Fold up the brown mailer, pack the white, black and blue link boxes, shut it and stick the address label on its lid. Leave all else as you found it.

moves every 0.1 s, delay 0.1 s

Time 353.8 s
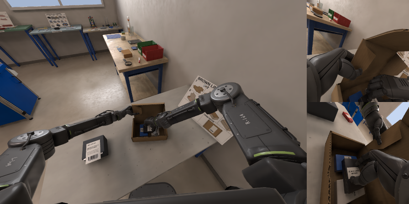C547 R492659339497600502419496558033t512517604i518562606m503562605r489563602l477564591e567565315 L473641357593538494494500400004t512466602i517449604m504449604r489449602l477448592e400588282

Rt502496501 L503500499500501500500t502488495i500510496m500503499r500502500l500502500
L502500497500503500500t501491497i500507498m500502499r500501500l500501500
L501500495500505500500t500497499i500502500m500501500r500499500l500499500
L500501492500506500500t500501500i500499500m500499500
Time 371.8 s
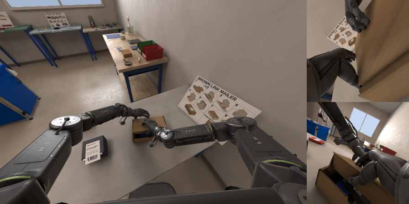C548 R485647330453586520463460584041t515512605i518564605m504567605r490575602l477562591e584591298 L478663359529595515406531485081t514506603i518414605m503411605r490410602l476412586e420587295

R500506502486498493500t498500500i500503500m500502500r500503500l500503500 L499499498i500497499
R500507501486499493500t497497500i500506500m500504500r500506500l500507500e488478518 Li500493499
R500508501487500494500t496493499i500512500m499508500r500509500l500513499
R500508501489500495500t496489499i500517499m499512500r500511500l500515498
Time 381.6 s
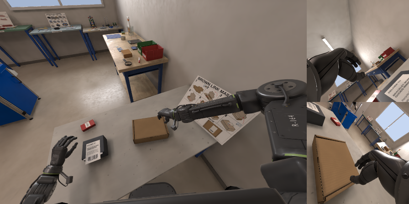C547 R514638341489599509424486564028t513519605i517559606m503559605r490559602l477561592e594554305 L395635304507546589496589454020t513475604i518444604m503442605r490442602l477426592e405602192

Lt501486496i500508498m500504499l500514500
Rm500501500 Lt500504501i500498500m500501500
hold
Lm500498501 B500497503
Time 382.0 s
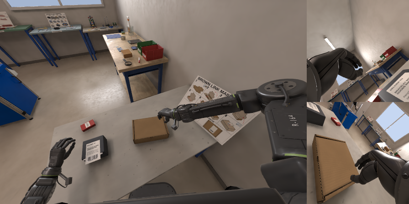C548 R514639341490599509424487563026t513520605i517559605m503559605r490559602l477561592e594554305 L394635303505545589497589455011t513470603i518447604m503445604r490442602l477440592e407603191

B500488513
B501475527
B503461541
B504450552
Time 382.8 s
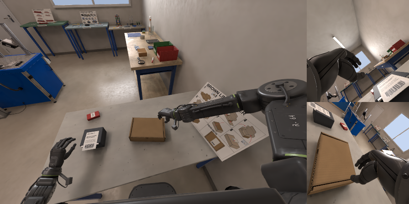C547 R514639341490599509424486563027t513520605i517559605m503559605r490559602l477561592e594554305 L394635303505545589497589455022t513478604i518443605m503443605r490442602l477441592e407603191

B505440563
B504448555
B503458544
B501470531
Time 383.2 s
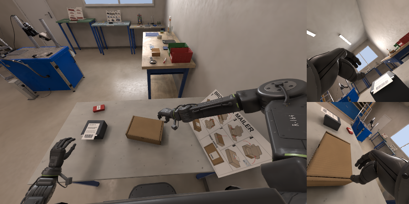C548 R513639341489599509424486563027t513520605i517559605m503559605r490559602l477561592e593553305 L393635303505546589497589455022t513478604i518443605m503443605r490442602l477441592e406603191

B500484517
hold
hold
hold
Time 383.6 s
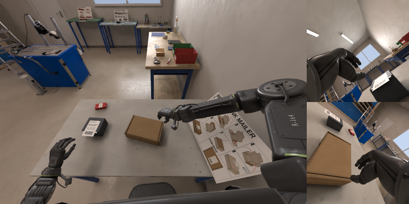C548 R513638341490599509424486563027t513520605i517559605m503559605r490559602l477561592e593553305 L393635303505545589497589455022t513478604i518443605m503443605r490442602l477441592e406603191

hold
hold
hold
hold
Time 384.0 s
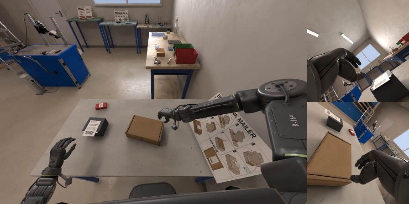C548 R514638341490599509424487563027t513520605i517559605m503559605r490559602l477561592e594553305 L394635303505545589497589455022t513478604i518443605m503443605r490442602l477441592e407603191

hold
L500503500
L500518506
L500536512
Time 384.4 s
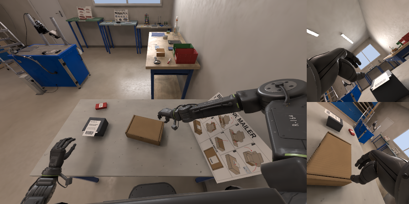C548 R514638341490599509424487563027t513520605i517559605m503559605r490559602l477561592e594554305 L394635303505545589497589455022t513478604i518443605m503443605r490442602l477441592e407603191

L500549518500499500500
L499552519
L500538513
L500520506
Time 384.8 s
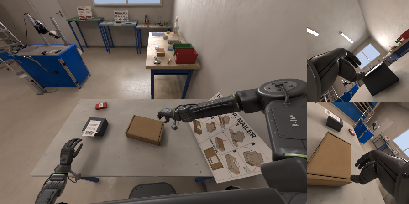C548 R514638341490599509424487563027t513520605i517559605m503559605r490559602l477561592e594553305 L393651309505545589498589455022t513478604i518443605m503443605r490442602l477441592e408610200

hold
hold
L501499499
hold
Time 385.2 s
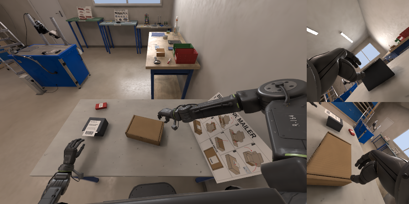C548 R514638341490599509424486563027t513520605i517559605m503559605r490559602l477561592e594553305 L393654310504545589498589455022t513478604i518443605m503443605r490442602l477441592e409613204

hold
hold
L500500500
hold
hold
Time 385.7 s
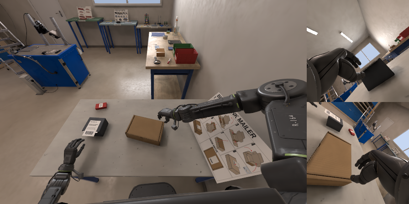C548 R514638341490599509424487563027t513520605i517559605m503559605r490559602l477561592e594554305 L393654310504546589498589455022t513478604i518443605m503443605r490442602l477441592e409613204

hold
L501501513i500499500r500501500
L502503526t500499500i500501500m500501500l500501500
L502503531t500495499i500502500r500501500
L502501527t500498500i500501500m500502500r500502500l500502500
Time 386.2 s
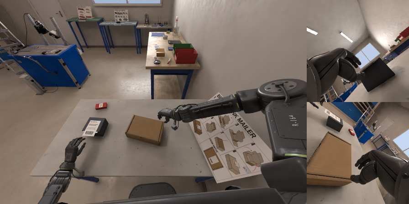C547 R514638341490599509424486563027t513520605i517559605m503559605r490559602l477561592e594553305 L393655314504545589498589455022t513478604i518443605m503443605r490443602l477441592e409614208

L501500520t500498500m500501500l500502500
L501498514t501491498i500504499m500503499
L501499508t500499500i500501500m500501500
Lt500492498i500504499m500503499
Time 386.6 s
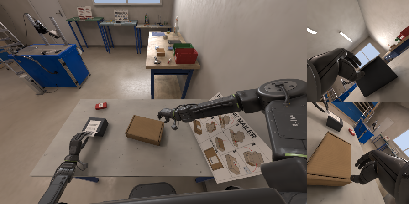C548 R514638341490599509424487563027t513520605i517559605m503559605r490559602l477561592e594553305 L394656321504545589498589455016t513474604i518445605m503445605r490445602l477443592e409616214

Lt499505502i500500501m500500501
Lt499502501m500502500r500503500l500503500
Lt500502501m500500501
L500499499t501492498i500504499m500503499r500506500l500505500
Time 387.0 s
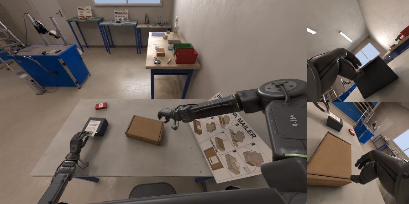C548 R514638341490599509424487563027t513520605i517559605m503559605r490559602l477561592e594553305 L394655323504546589498589454013t513472604i518447605m503447605r490446602l477444592e409617215

Lt500497500i500505500m500504500r500504500
Lt500495498i500504499m500502499
Lt499502501i500501500m500501500
Lt500499500i500501500r500504500l500504500
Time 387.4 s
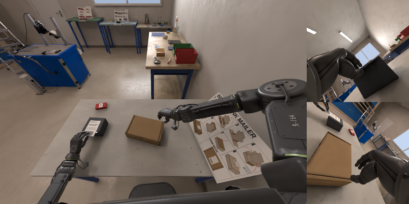C548 R514638341490599509424487563027t513520605i517559605m503559605r490559602l477561592e594553305 L394655323504546589498589454005t513468604i518451605m503450605r490451602l477449592e409616215

Lt501494498i500504499m500502500l500505500
Lt500499501i500503501m500504501r500504500
Lt500499501i500504500r500504500l500504500
Lt500505501i500498500m500505500r499500500
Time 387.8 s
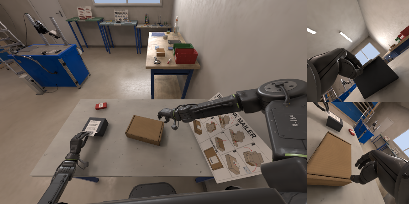C548 R514638341490599509424487563027t513520605i517559605m503559605r490559602l477561592e594553305 L394655323504546589498589454001t513466603i518453605m503452605r490454602l477453592e409616215

Lt500498499i500502499m500501499r500501500l500504500
Lt501489496i499506498m500502498r500502499
Lt502481492i499511496m500504497
Lt502479491i499512495m501506497r501504498
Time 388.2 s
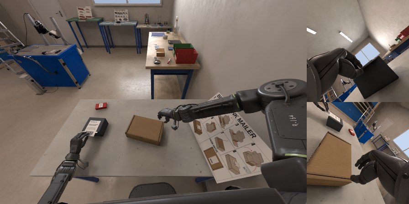C548 R514638341490599509424487563027t513520605i517559605m503559605r490559602l477561592e594553305 L394655323504546589498589455001t513467604i518454605m503454605r489456602l477457592e409616215

Lt502481491m501507497
Lt502482492
hold
hold
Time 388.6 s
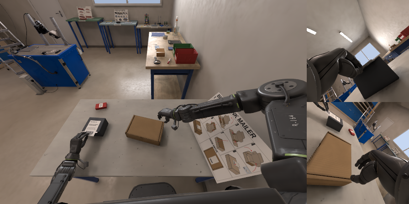C548 R514638341490599509424486563027t513520605i517559605m503559605r490559602l477561592e594554305 L394655323504545589497589455000t513465603i517455605m504454605r490456602l477458592e409616215

L501495498
L501488497
L500478493498501500500
L499469489496500500500
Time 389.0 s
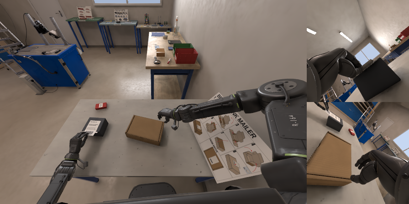C548 R514639341490599509424487563027t513520605i517559605m503559605r490559602l477561592e594553304 L394653322504546589498589454000t513464603i517455605m504455605r490457602l477458592e409616214

L499459485494500500500
L500452485493500500500
L500447486492500500500
L500448487492501501500
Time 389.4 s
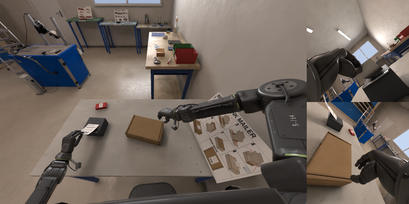C547 R514638341490599509424486563027t513520605i517559605m503559605r490559602l477561592e594554305 L393640318504552585498585448000t513463603i517455605m504455605r490459601l477458592e404610205

L501462491
hold
L501493498500500500500
Lt502485493i500512495r500499500
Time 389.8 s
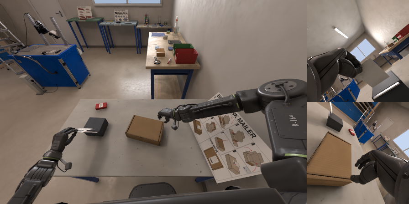C548 R514638341490599509424487563027t513520605i517559605m503559605r490559602l477561592e594554305 L393629315505557582497582443000t513463603i517455605m504455605r490459601l477458592e399601197

hold
L501499499500500500500
hold
Lt500492497i497507497m500504498r499498501
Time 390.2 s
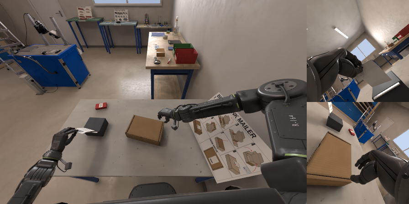C548 R514638341490599509424487563027t513520605i517559605m503559605r490559602l477561592e594553305 L393629315504557582497582443000t514463603i520457605m504455605r490458601l477458592e400601197

hold
R500500499t500502499i500501500r500497500l500498500 L510499501
R499501499t500508499i500498500m500499500 L526499504500501500500
R499502500t500502500i500499500m500498500r500498500 L543498508500502500500
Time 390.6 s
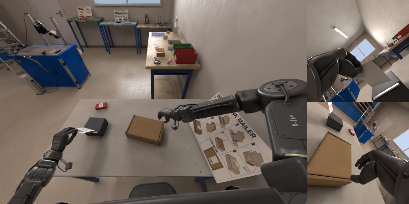C548 R514639341490599509424487563026t513521604i517559605m503559605r490558602l477560592e594554305 L395629316504557582497582443000t513464603i517456605m504455605r489457601l477458592e400601197

R499502500t500503500i500496500m500495500r500497500l500496500 L553498509500503500500
R499502500t500502500i500496500r500495500l500495500 L556497510t502490496i499508496r500501500
R498503500t500503500m500495500l500495500 L556497510500503500500t502488495i499510496m500505498
R498503499t500503500i500496500m500495500r500495500l500495500 L556497511500503500500t502486494i499511495m500506497
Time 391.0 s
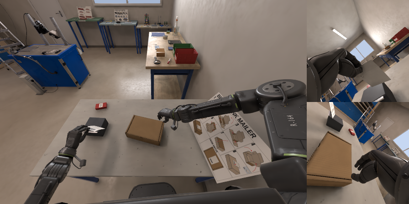C548 R513639341490599509424487563017t513525604i517555605m503555605r490553602l477555592e593554305 L411629319506558582495582443000t513464603i517456605m504455605r489457602l477458592e406607197

R498503499t500503500i500496500m500495500r500496500l500496500 L556498510500503500500t502485493r501502499
R498502499t500503500i500496500m500495500r500495500l500495500 L556498510500503500500t502484493i500512494
R498502500t500503500i500496500m500495500r500495500l500494500 L556498510501503500500
Rt500503500i500496500m500495500r500495500l500494500 L556497510501503500500
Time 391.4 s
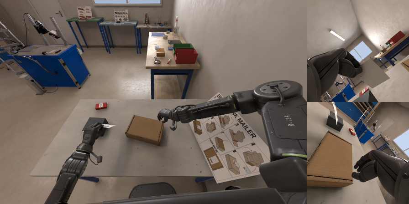C548 R512640341490599509424487563008t513529604i517551605m503549605r490548602l477550592e593555306 L429628323508558581494582443000t513463603i515456605m503456605r490459601l477458592e416615200

R499501500t500503500i500496500m500495500r500495500l500495500 L555498511500503499500
Rt500504500i500496500m500495500 L555498511500503499500i502514494r500499500
Rt500504500i500495500 L555498510500504500500
Rt500504500i500495500 L555498510
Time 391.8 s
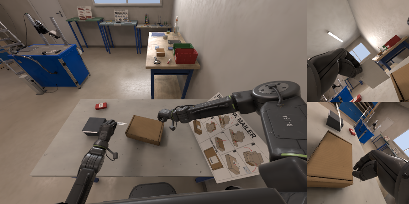C548 R512641341490599509424487563000t513533604i517546605m503543605r490543602l477544592e592556306 L448628327511557581492582443000t513463603i516456605m503456605r490459601l477458592e427621204

L555497510500503500500t501486494i500513494
Rt500506498i500497498m501498499 L555498510500503499500
Rt501514494i500492496m501496498 L555497510500503500500
Rt501515494 L555498510500503500500t501485493i503515493m500504498
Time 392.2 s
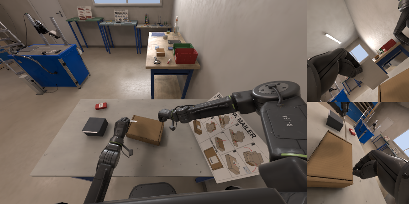C548 R512641341490599509424486563000t513534604i517543606m503541605r490542602l477544592e592556306 L464627330513557581491582444000t513463603i514456605m503456604r490458601l477458592e440625209

Rt500504499i500497500m500499500 L555498511500503500500
Rt500502500i499498500 L551504509500503500500
L543512508500503500500
Rm500499499 L531516505
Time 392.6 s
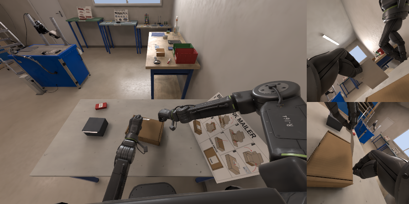C548 R512641341490599509424486563000t512536604i518544606m504541605r490542602l477544592e592556306 L484628334515557581489582444000t512463603i514456605m503456604r490458601l477458592e454626214

L517512502
Ri500497499 L507506500
hold
hold
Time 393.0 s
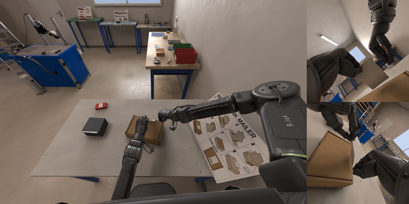C548 R512641341490599509424486563000t512536604i518544606m504541605r490542602l477544592e592556306 L490632336517557580488582444000t512463603i514456605m503456604r490458601l477458592e460626216

Lt500485494i502515493
hold
hold
L498499499t498489495i498508497m501503499r499499501
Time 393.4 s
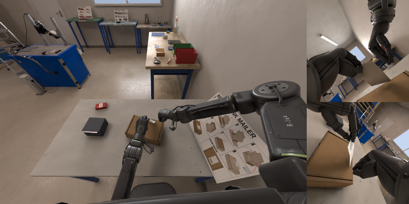C548 R512641341490599509424486563000t512536604i518544606m504541605r490542602l477544592e592556306 L490632336517557580488582444000t513463603i520457605m503456605r490458601l477458592e460626216

L497499499t498492496i497504498
Lt500494497
Lt501493497i499507497m500504498l500501500
Li499508497r500501500
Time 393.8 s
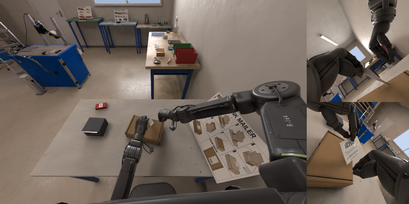C548 R512641341490599509424486563000t512536604i518544606m504541605r490542602l477544592e592556306 L490632336517557580488582444000t511462603i518457604m503456605r489457602l477458592e459626216

hold
hold
hold
Lt503492497m501503499r500501500
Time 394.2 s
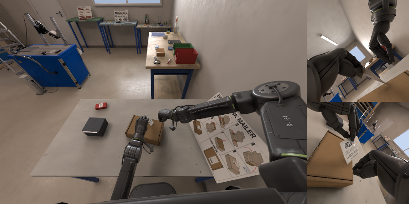C548 R512641341490599509424486563000t512536604i518544606m504541605r490542602l477544592e592556306 L490631336517557580488582444000t511463603i517458605m503456605r489458602l477459592e459626216

Le493502502
hold
Le487503504
Le486503504
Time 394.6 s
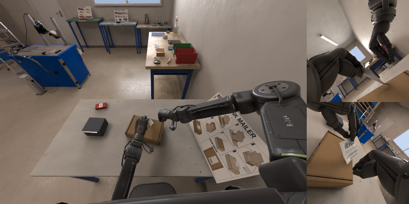C548 R512641341490599509424486563000t512536604i518544606m504541605r490542602l477544592e592556306 L490631336517557580488582444000t511463603i517458605m503456605r489459602l477459592e458626216

Le481503506
Le474504509
Le463504515
Lt504492497m500504498r500501500e448503524
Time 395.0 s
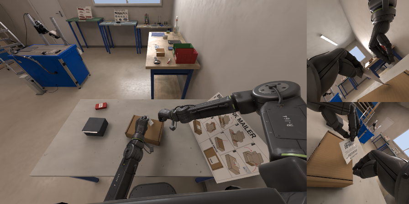C548 R512641341490599509424486563000t512536604i518544606m504541605r490542602l477544592e592556306 L490631336517558580488582444000t511463603i517458605m504456605r489459602l477459592e453627218

L499499499t504490497i499508496e436500535
Lt505488496i499509496m500505498e431495546
L499500499500501499500t505486494i499511495r501502499e432488554
L499500499t506485493i500512494e441483554
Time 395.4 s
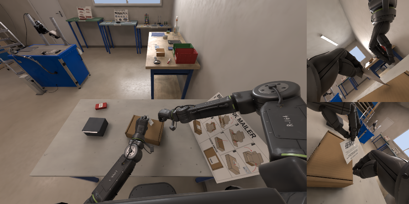C548 R512641341490599509424486563000t512536604i518544606m504541605r490542602l477544592e592556306 L490631336516557580488582444000t511463603i517458605m503456605r489460602l477459592e434628227

L498498499499499499500e462486540
L498495498499498498500i502513493e483492521
R500499498 L499493498499496497500
L501493498499495496500
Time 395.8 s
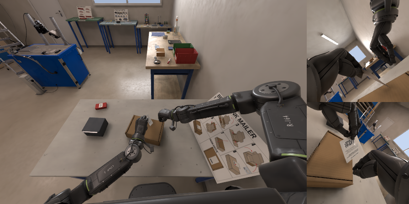C548 R512641341490599509424487563000t512536604i518544606m504541605r490542602l477544592e592556305 L490631335517557580490582444000t510463603i515458604m503456605r490461601l477459592e420623241

L501495498498492494500i500511495r500499500
L501497499498490491500
L500500499498487489500
L500502498497485488500
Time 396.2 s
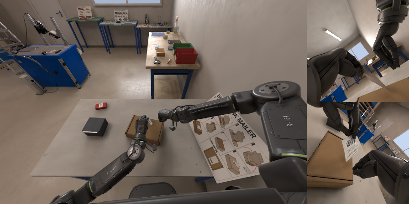C548 R512641341490599509424486563000t512536604i518544606m504541605r490542602l477544592e592556306 L490629335514558580502581441000t511462603i517458604m503456605r490461601l477459592e423625240

L500504498497484488500
L501505498497485488500e528506495
L501504498498487489500e521504501
L500504498498489491500t508486493m501505497e516502503
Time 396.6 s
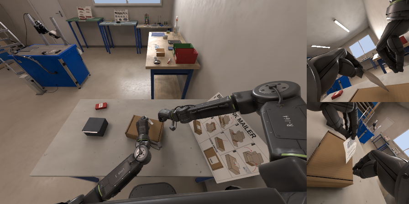C548 R512641341490599509424486563000t512536604i518544606m504541605r490542602l477544592e592556306 L489631335508559580523577441000t511462603i517458604m503456605r490461601l477459592e432627237

hold
L499501499499496497500
hold
hold
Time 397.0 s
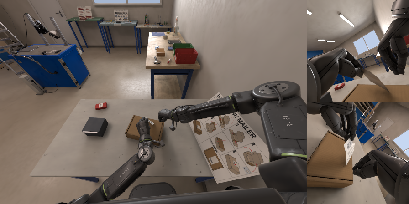C548 R512641341490599509424486563000t512536604i518544606m504541605r490542602l477544592e592556306 L490632335506560580533575442000t511462603i517458604m503457605r490461601l477459592e436628237

L500499499
R500499502 L500496501500497500500
R501499505 L501493502500494500500
R502499507 L502494506500491500500
R502499507 L503498507500490500500
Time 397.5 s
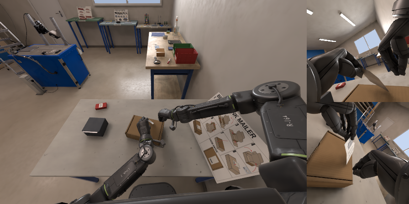C548 R512641342490599509424486563000t512536604i518544606m504541605r490542602l477544592e592556306 L490631335503560580534574443000t511463603i517458604m503457605r490460601l477459592e438628238

R501499505 L503504506
L501510501500496500500
L498513495
L497514491t509486494
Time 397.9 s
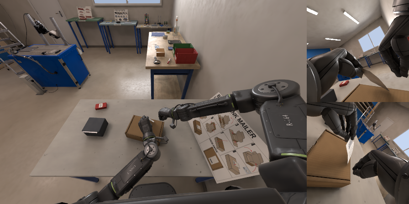C548 R512641344489599509424486563000t512536604i518544606m504541605r490542602l477544592e591555306 L490632337496560580539574446000t511463603i517458604m503457605r490460601l477459592e444629239

L496515487
R499500499 L495515485
R497501498 L494517484
R494502496 L494518483
